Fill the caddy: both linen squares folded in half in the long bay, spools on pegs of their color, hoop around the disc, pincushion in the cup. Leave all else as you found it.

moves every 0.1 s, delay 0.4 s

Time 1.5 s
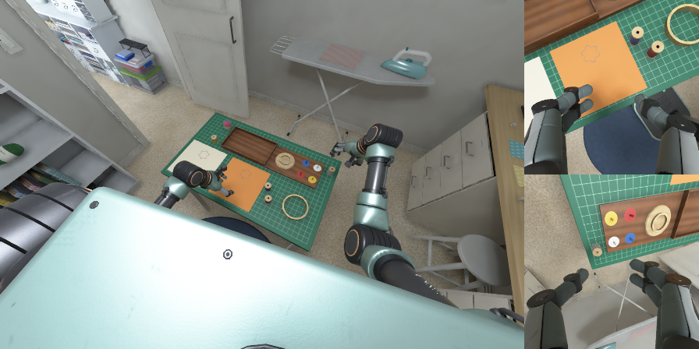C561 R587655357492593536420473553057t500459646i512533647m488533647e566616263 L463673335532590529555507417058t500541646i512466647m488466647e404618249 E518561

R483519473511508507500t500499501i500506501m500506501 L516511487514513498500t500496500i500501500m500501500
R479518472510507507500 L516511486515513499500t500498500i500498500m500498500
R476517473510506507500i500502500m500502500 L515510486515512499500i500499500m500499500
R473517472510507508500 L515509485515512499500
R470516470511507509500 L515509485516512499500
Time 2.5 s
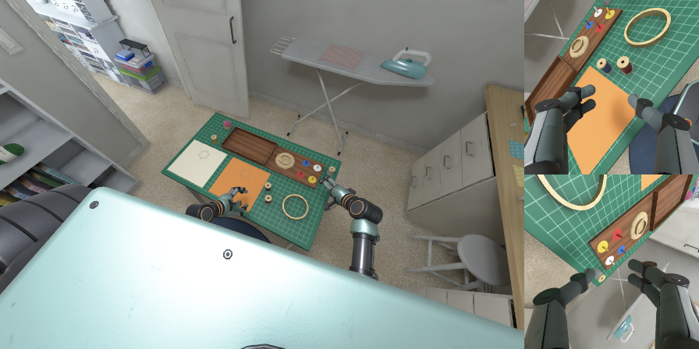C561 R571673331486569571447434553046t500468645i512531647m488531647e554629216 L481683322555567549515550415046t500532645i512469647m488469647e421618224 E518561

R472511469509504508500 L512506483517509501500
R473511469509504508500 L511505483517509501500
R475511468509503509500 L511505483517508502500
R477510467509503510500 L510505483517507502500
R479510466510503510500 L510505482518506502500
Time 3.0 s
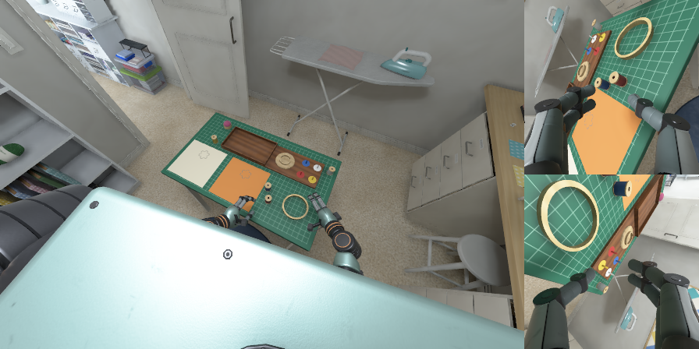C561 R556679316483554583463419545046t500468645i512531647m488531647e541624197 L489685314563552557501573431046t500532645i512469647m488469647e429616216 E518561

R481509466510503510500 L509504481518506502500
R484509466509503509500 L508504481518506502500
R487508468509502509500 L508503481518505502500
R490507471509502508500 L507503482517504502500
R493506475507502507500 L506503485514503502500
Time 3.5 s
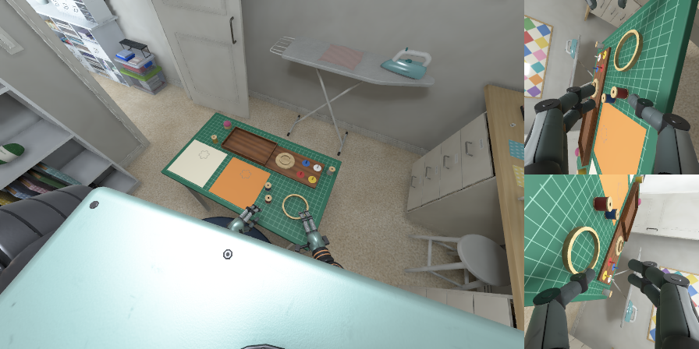C561 R544684299481537591480408533046t500468645i512531647m488531647e534617186 L495687305570536562492590457046t500532645i512469647m488469647e434614213 E518561

R496504482505502505500 L504502490510502502500
R497503490 L501502495
L499502498502501500500
hold
hold
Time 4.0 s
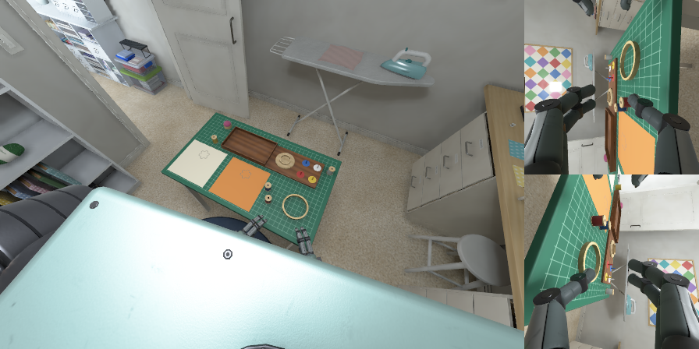C561 R539687285481521596495402520046t500468645i512531647m488531647e534614180 L500687297573521565486598484046t500532645i512469647m488469647e438614213 E518561

hold
hold
R498502499
R497502499 L498502499
hold
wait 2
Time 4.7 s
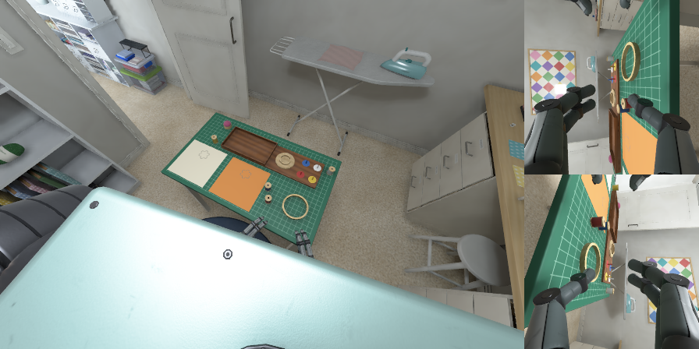C561 R538687283481519596496402519046t500468645i512531647m488531647e535614180 L500687296574519565485598488046t500532645i512469647m488469647e439615213 E518561

hold
B500504499
B500511498
B500519497
L497502500 B500527497
B500533495
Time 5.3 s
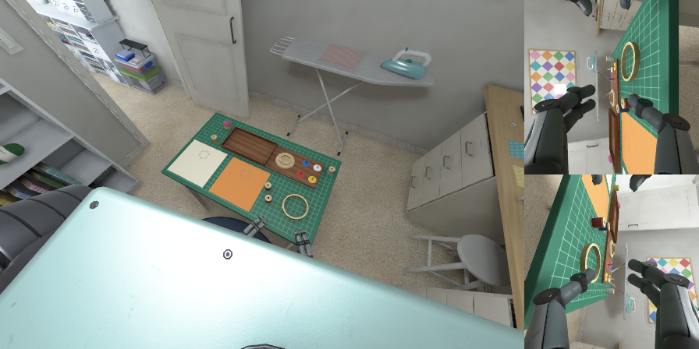C561 R538687283481519596496402519046t500468645i512531647m488531647e534614180 L500688296574519565485598488046t500532645i512469647m488469647e439615213 E518561

B501540494
B501546493
B501551492
B501556491
B501563490
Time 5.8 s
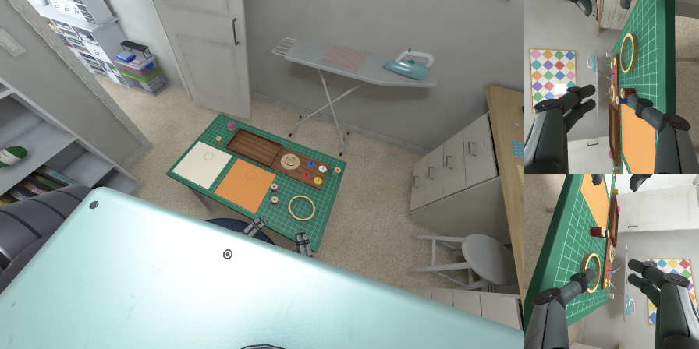C561 R538687284481519596496402519046t500468645i512531647m488531647e536615181 L500688297574519565486598488046t500532645i512469647m488469647e440615214 E518561

B500566490
B500569490
B501572490
B501573489
B501575489
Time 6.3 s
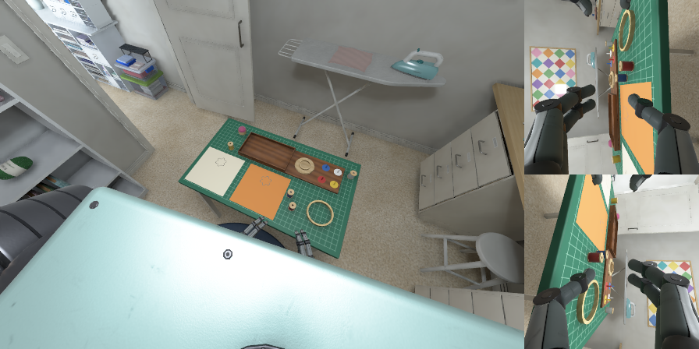C561 R538687283481519596496402519046t500468645i512531647m488531647e535615181 L500688296574519565485598488046t500532645i512469647m488469647e439615214 E518561

B501576488
B501576489
B500574489
B500572489
B501568489
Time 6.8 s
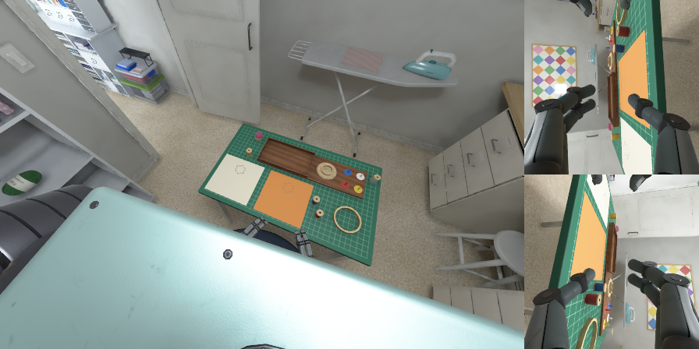C561 R539687283481519596496402519046t500468645i512531647m488531647e536615181 L501688296574519565486598488046t500532645i512469647m488469647e440615214 E518561

B501566490
B501561491
B500556492
B500550493
B500544494
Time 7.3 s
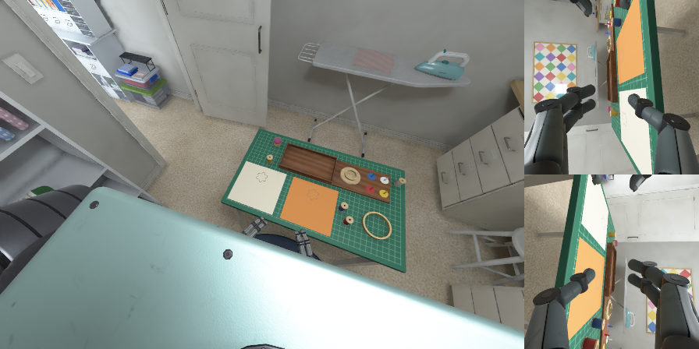C561 R539687283481519596496402519046t500468645i512531647m488531647e537615181 L501688296574519565486598488046t500532645i512469647m488469647e441615214 E518561

B500539494
B500532495
B500524496
B500517498
B500510499
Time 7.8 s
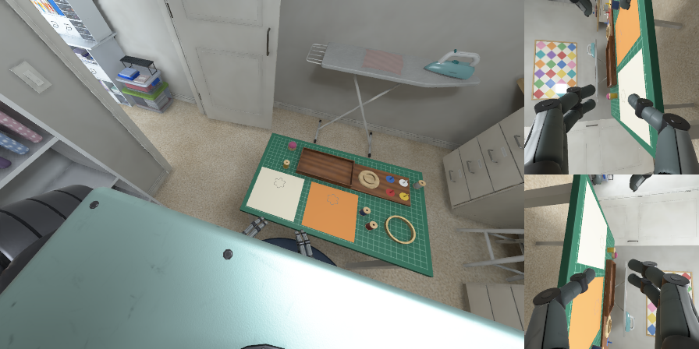C561 R539687283481519596496402519046t500468645i512531647m488531647e537615180 L501688296574519565486598488046t500532645i512469647m488469647e441615213 E518561

hold
hold
hold
hold
hold
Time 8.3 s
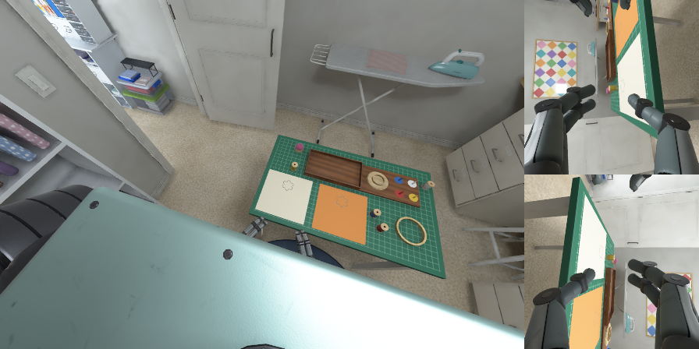C561 R539687283481519596496402519046t500468645i512531647m488531647e537615180 L501688296574519565486598488046t500532645i512469647m488469647e441615213 E518561

hold
R500503500 L500503500
R500510500e499506498 L500509500e500506497
R501518500e499515498 L501518500e500515497
R500525501e499521498 L500526501e500521498
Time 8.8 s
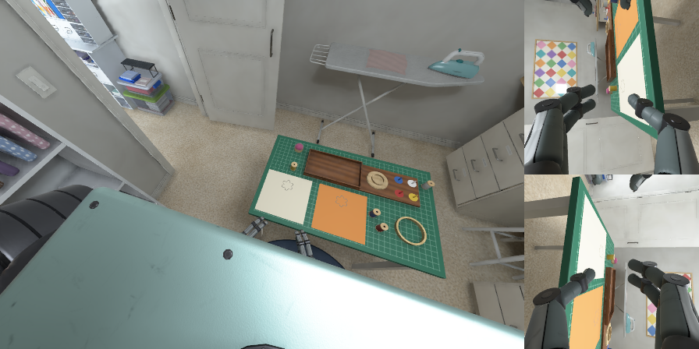C561 R539687283481519596496402519046t500468645i512531647m488531647e536615181 L501688296574519565486598488046t500532645i512469647m488469647e440615214 E518561

R500528500e500523500 L500529501e500523500
R500527500e500522500 L500527501e500522500
R500525500e499520498 L500524500e500520497
R500518500e497517494 L500517500e499517493
R500509500e496509493 L500509499e499509492
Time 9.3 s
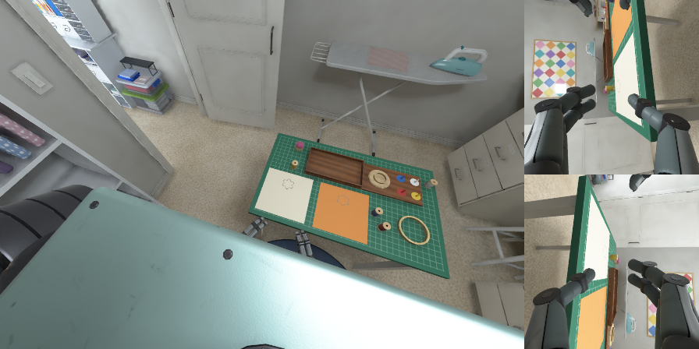C561 R539688283481519596496402519046t500468645i512531647m488531647e536615181 L501688296574519565485598488046t500532645i512469647m488469647e440615214 E518561

hold
hold
hold
hold
L500502501 E498499
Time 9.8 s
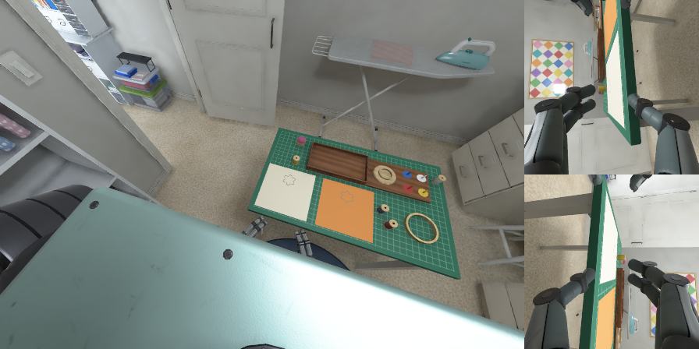C561 R539687283481519596496402519046t500468645i512531647m488531647e536615181 L501687296574519565486598488046t500532645i512469647m488469647e440615213 E518561

E481495
E452488
E420479
E400474
E401474
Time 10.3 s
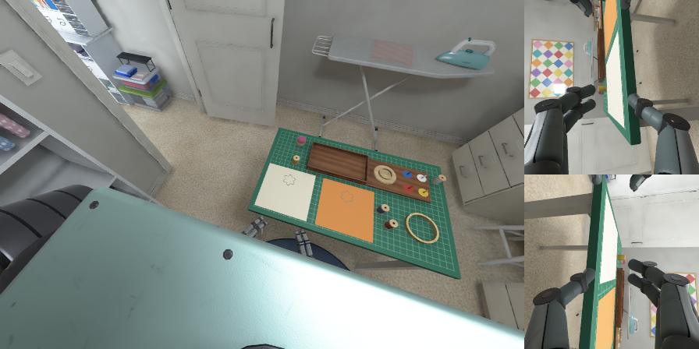C561 R539687283481519596496402519046t500468645i512531647m488531647e536615181 L501687296574519565486598488046t500532645i512469647m488469647e440615213 E518561

E424480
hold
hold
hold
hold
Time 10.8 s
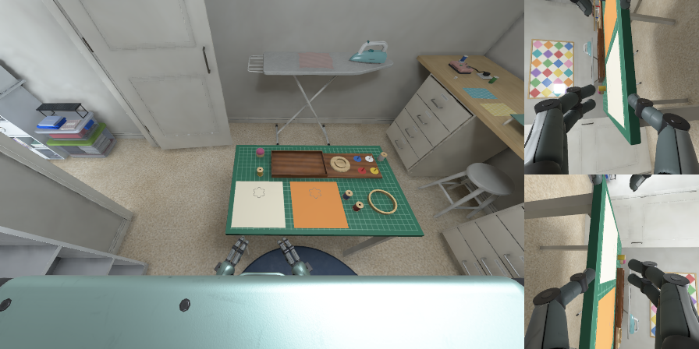C555 R519689292448519583489402516046t500468645i512531647m488531647e553616196 L479689291545519587491598483046t500532645i512469647m488469647e452616192 E497555

hold
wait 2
R500514500 L500514500
R499526502 L499526502
R497534511 L496533512
R494533522 L494532523
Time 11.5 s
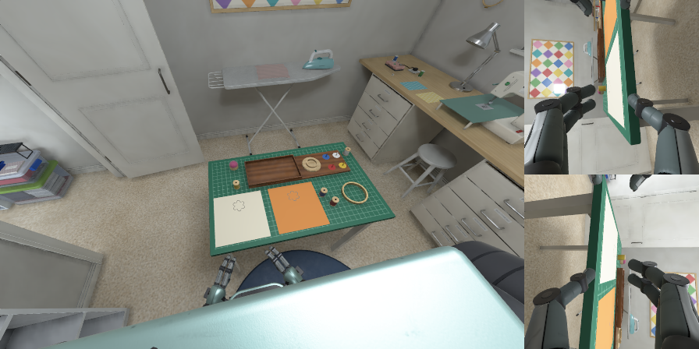C553 R510689294435519574487402514046t500468645i512531647m488531647e559617204 L470690286531519593494598482046t500532645i512469647m488469647e459617184 E488553

R492524534 L492523535
R491512542 L491511542
R491505545 L491505544
R492504541 L492505541
R494509528 L494509529
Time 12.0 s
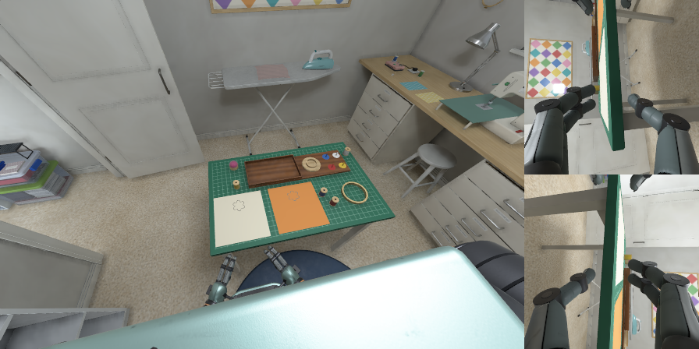C553 R509701298435519574487402514046t500468645i512531647m488531647e558624215 L469701291531519593494598483046t500532645i512469647m488469647e455624195 E488553

R497513516 L496512516
R499511505 L499510504
R500506499 L500506499
R502504492i500497500 L502504493
R503503486i500495499m500496499 L503503486i500503499m500503499
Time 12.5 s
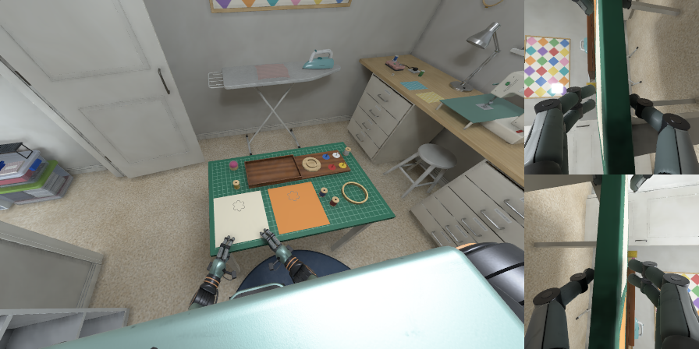C553 R505705318435519574487402514046t500468645i512531647m488531647e555629232 L465705310531519593494598482046t500532645i512469647m488469647e451630211 E488553

R504503481 L504503481i500504499m500504499
R504503478i500494499m500495499 L505503479i500505499m500505499
R504503478i500493499m500494499 L505503478i500506499m500506499
R504503478i500492499m500494499 L504503478
R504503479m500493499 L504503480i500507499m500507499
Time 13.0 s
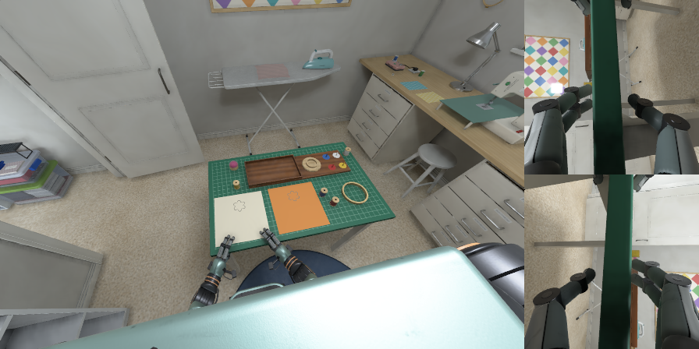C553 R505707317435519574487402514049t500468645i512535647m488534647e555630233 L465707309531519593494598482049t500532645i512466647m488466647e451630212 E488553

R504504480i500491499m500493499 L504503481i500507499
R503504485m500493499 L503503486i500508499m500508499
R502503491i500491498m500492499 L502502491i500508499
R502497495i500490498 L501496495i500509499m500508499
R502491496i500490498m500492499 L501491496
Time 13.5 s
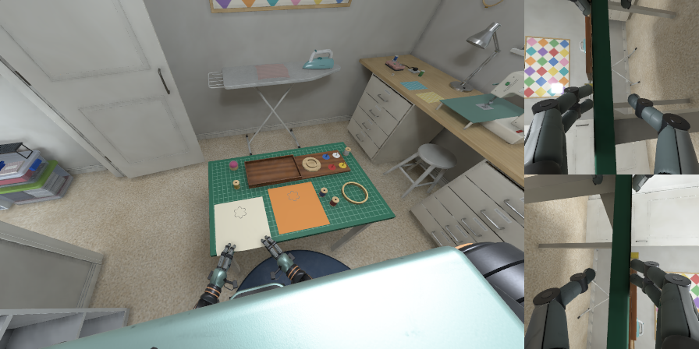C553 R506706308435519574487402514048t500468645i512534647m488533647e556628227 L467707301531519593494598482049t500532645i512466647m488466647e452628207 E488553

R501492496 L500492497
Ri500500501m500499500 Li500499500m500499500
Ri500505501m500504500 Li500495500m500496500
R500501501i500506501m500505501
Lm500496500
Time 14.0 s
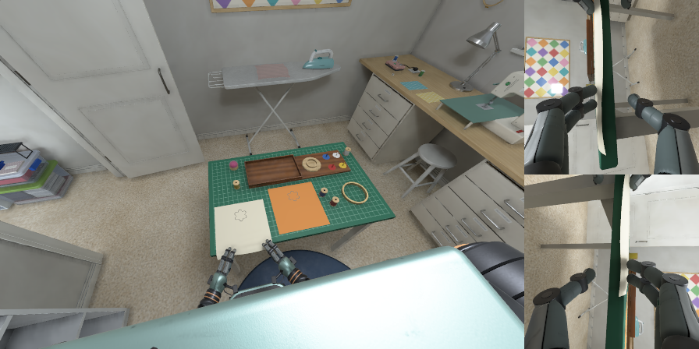C553 R507705305435520574487402515042t500468645i512527646m488528646e557627222 L468704297531519593494598482042t500532645i512473646m488473646e454627201 E488553

Ri500503500
R501502500 L501502500
R501502501m500501500 L502502501
hold
hold
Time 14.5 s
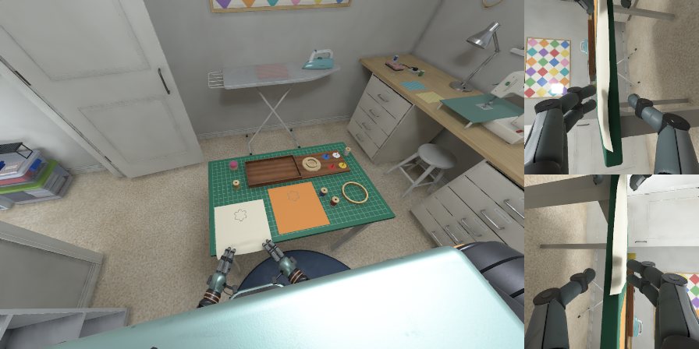C553 R507703305435519574487402515044t500468645i512529646m488530647e557626221 L467703297531519593494598482045t500532645i512470646m488470646e454626201 E488553

hold
R500500499499498499500t500504500i500496500m500495500 L495500498498502500500t500496500i500503500m500503500
R500498499498496498500i500495500 L489498497497504501500t500495500i500504500m500504500
R499498498497495497500t500505500m500494500 L484497495496505502500
R499498498496495497500t500505500i500495500m500494500 L483498495496506502500t500495500i500504500m500504500
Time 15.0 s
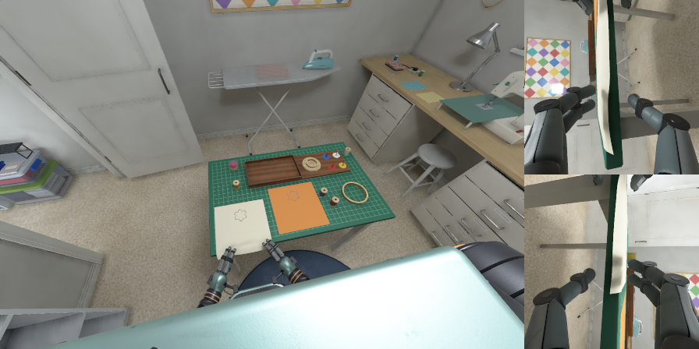C553 R507703305435519574487402514046t500468645i512531646m488531647e557626221 L468703297531519593494598482046t500532645i512470646m488469646e454626201 E488553

R499498498497495497500t500504500i500495500m500494500 L485498495496505501500t500495500i500504500m500504500
R500498499498496497500t500504500m500494500 L488498497497504501500t500495500i500504500m500504500
R500499499t500504500i500495500m500494500 L494499498498502501500t500495500i500504500m500504500
R500499500499499500500t500504500i500495500m500494500 L498499500t500495500i500504500m500504500
R500499500t500504500m500494500 L500499499t500496500i500504500m500504500
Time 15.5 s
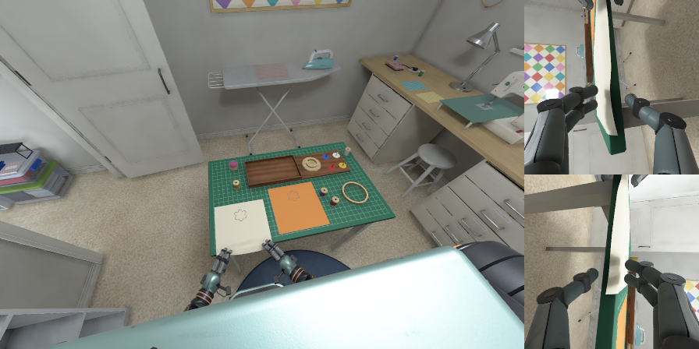C553 R507702304432525569483403517035t500473645i512526646m488525647e559625219 L462702296537525590490597477037t500527645i512474646m488473646e449625197 E488553

R500499500t500504500i500495500m500494500 L500499500t500495500i500504500m500504500
R500499500t500504500i500495500m500494499 L500499500t500496500i500504500m500504500
R500499500t500504500m500494499 L500499500t500496500i500504500m500504500
R500499500t500504500i500495500m500495500 L500499500t500496500i500504500m500504500
Rt500504500i500495500m500495500 Lt500496500i500504500m500504500
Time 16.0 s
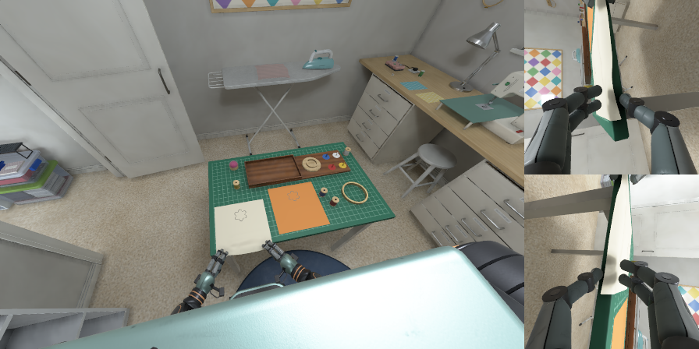C553 R507701304430528565480404519022t500479645i512519646m488516647e560624217 L459700295540528587488596475024t500519645i512479646m488479646e446625194 E488553

R500500500t500504500i500495500m500496500 L500500500t500495500i500504500m500504500
Rt500504500i500495500m500495500 Lt500495500i500504501m500504501
Rt500504500i500495500 Lt500495500i500504501m500504501
R500501500t500504500i500495500 L500500501t500494499i500504500m500504500
Rt500504500i500495500m500495500 Lt500494500i500506500m500506500
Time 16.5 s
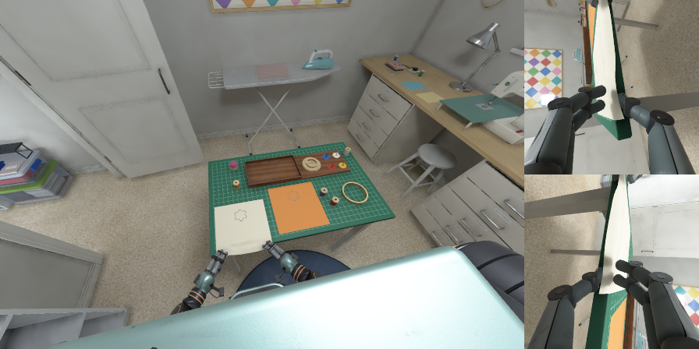C553 R507699304430528565480404519009t500485645i512513647m488509647e560624216 L459699295540528587488596475013t500514646i512485646m488484646e447624193 E488553

R500500500500500501500t500505500i500495500 L500499502500500499500i500506500m500506500
R500496501497501505500t500505500i500495500 L499496503499500494500t500495499i500505500m500505500
R500491504494501509500t500506500i500495500 L499490505498499489500t500495498i500502499m500502499
R500486507493502510500t500507499 L498485508498498488500t500489495i500506497m500505497
R499482512493502508500t500509498 L497481513498498489500t500483492i500509495m500509495
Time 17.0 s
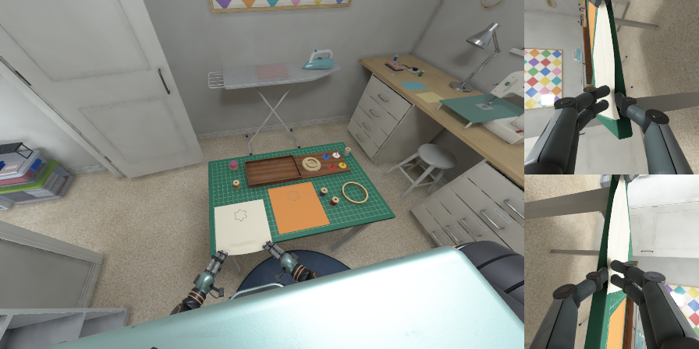C553 R507699304430528565480404519000t500490646i512506647m488505647e560624216 L459699295540528587488596474003t500510646i512490647m488490647e447624193 E488553

R497480517494501505500t500510495i500494497m500493497 L497480515497499493500t500484493i500510496m500510496
R497479517496500502500t500515493i500489495m500489495 L496479517497500497500t500491496i500505498m500506498
R498481515498500500500t500511494i500492496m500491496 L497481515497500499500t500493497i500504499m500505499
R498485512498500499500t500511495 L497485512m500505498
R499492507 L498492506
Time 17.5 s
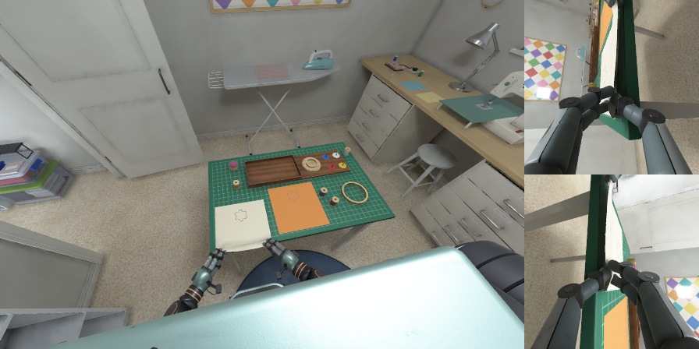C553 R507693306428525565492404528000t500491648i512503648m488503648e561623215 L458693297542525587504596471000t500505645i512496646m488494646e445624192 E488553

L499498502
hold
hold
hold
R499493506499500500500 L499492506498500500500
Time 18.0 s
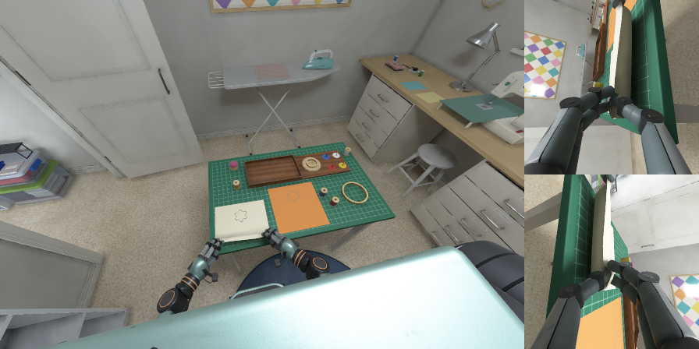C553 R506684313428528563493406534000t500492647i512502647m488502648e561623213 L457684304543527586507594467000t500504645i512496646m488494646e445623190 E488553

R497482514498500500500 L497482514497500499500
R495472522496500499500 L496472521496500499500
R495467526495500499500 L495467526496500499500
R495462529495500499500 L494462529495500499500
R495462528495500499500 L494461529495500499500
R495461529495500499500 L495461529495500499500
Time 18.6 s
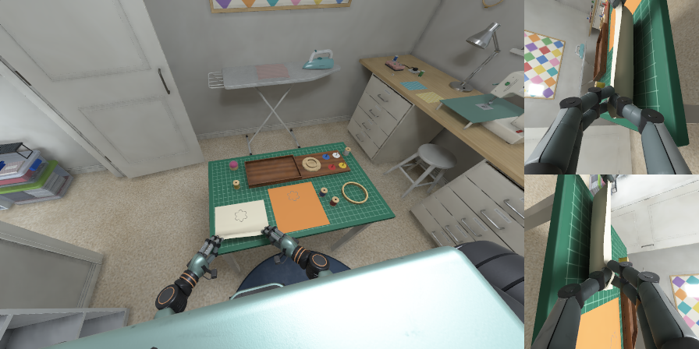C553 R505680316428529563493406535000t500492647i512502647m488502648e561623213 L456680306543529585507593465000t500504645i512496646m488494646e445623190 E488553

R496462528495500499500 L496462528495499499500
R497461528495500500500 L497461527495499499500
R498460528495500500500 L497460527495500499500
R499460527495500499500 L499460527495500498500
R499461526495500499500 L500461526496500498500
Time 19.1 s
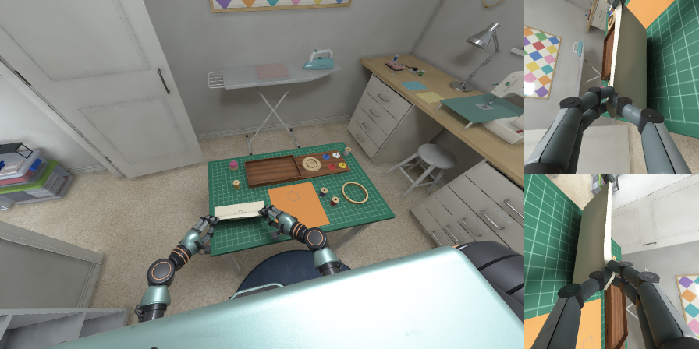C553 R503661330428536560491410543000t500492647i512502647m488502648e559625218 L454661320544535583508590457000t500504645i512496646m488494646e443626196 E488553

R500460526496500499500 L501460526496500499500
R501463524496500499500 L501462524496500499500
R502469519497500500500 L501469519497499499500
R501478513498500500500 L501479512498500500500
R500487506 L501487506499500500500
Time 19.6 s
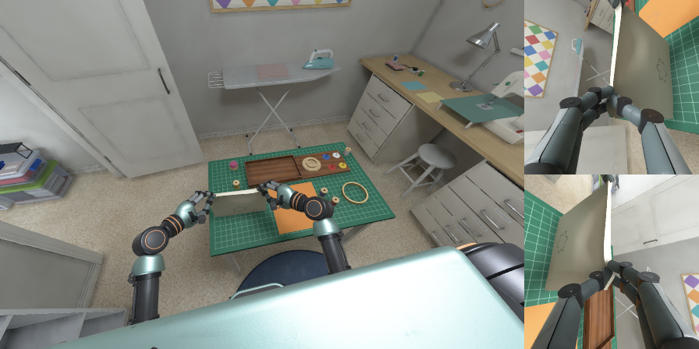C553 R501640344429542556490414550000t500492647i512502647m488502648e557630234 L453640335544541580510586450000t500504645i512496646m488494646e442630211 E488553

R500496501
hold
hold
hold
hold
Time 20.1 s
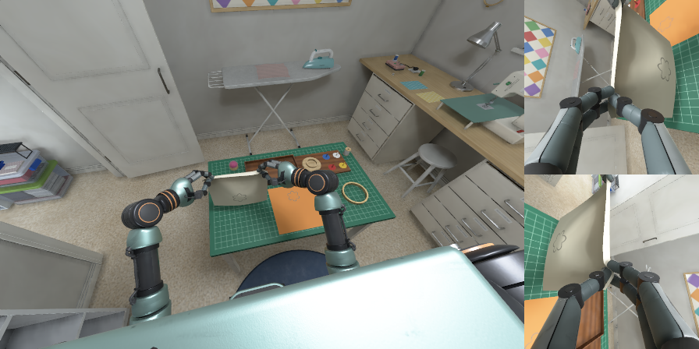C553 R502626353429545554489417555000t500492647i512502647m488502648e558632249 L453626343544545577511583445000t500504645i512496646m488494646e443632226 E488553

hold
R500501498
hold
hold
hold
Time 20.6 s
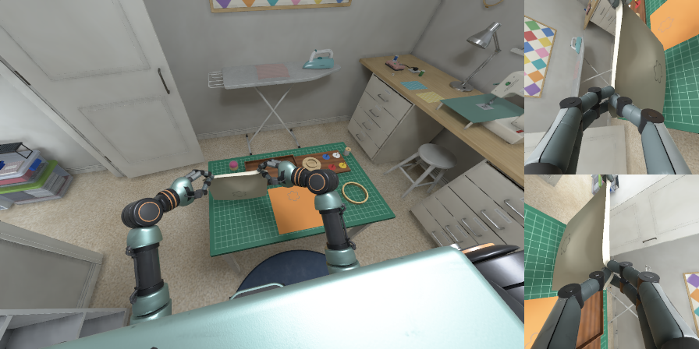C553 R502626353429545554489417554000t500492647i512502647m488502648e558632250 L453626343544545577511583445000t500504645i512496646m488494646e443632226 E488553

hold
B501498500
B505492500
B511480500
R502501501499500500500 B518468500
B524457500
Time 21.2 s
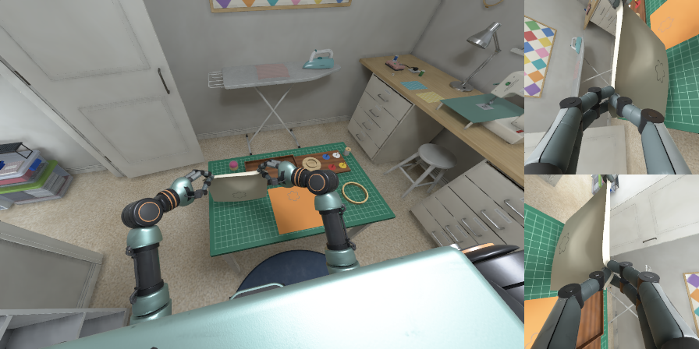C553 R502626353429545554489417554000t500492647i512502647m488502648e558632249 L453626343544545577511583445000t500504645i512496646m488494646e443632226 E488553

R506503503 B528449500
B530445500
B532443500
B531446500
B528450500
